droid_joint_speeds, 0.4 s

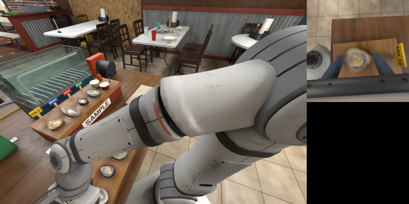R joints -62 -15 141 39 53 -99, 92 302 50, -39 34 -86, 67 74 -1, 70. Torso joints 261. Base. Camera -1 116 498, 67 -31 -68, -42 -91 0

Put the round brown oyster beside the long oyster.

[0.02, -0.27, -0.38, -0.36, 0.56, 0.48, 0.29, 0.000, 0.000, 0.000, 0.000]
